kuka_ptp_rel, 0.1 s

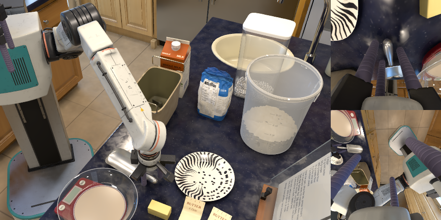R joints 142 11 89 74 83 143 -164, 433 58 420, 0 0 -100, 0 -100 0, 116. L joints 134 8 -14 75 23 -79 -133, 656 413 31, -16 3 -99, 63 -77 -13, 50. Torso joints 673. Camera 1307 256 963, -69 22 -69, 30 95 0

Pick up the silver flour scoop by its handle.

R: PTP_REL {A1 -0.02, A2 -0.03, A3 -0.04, A4 -0.06, A5 -0.01, A6 0.00, A7 -0.05}
L: PTP_REL {A1 -0.36, A2 -0.08, A3 0.05, A4 -0.07, A5 -0.16, A6 0.27, A7 0.05}
L: GRIP(10.2)
